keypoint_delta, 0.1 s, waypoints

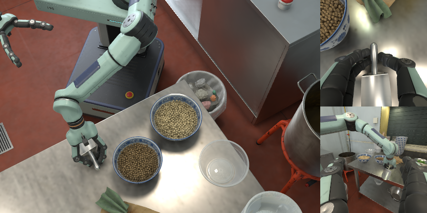R -477 1253 933, 84 7 -54, -54 3 -84, 152, tips 0 -92 177, 15 90 178, -15 90 178. L -258 1514 577, 25 87 -43, -87 0 -50, 16, tips 0 22 177, 15 -17 179, -15 -16 178. Camera 1547, 0 88 47, 100 0 0

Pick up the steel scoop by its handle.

R500500500 L500499501514500507487500491t500474488i500521491m500519491
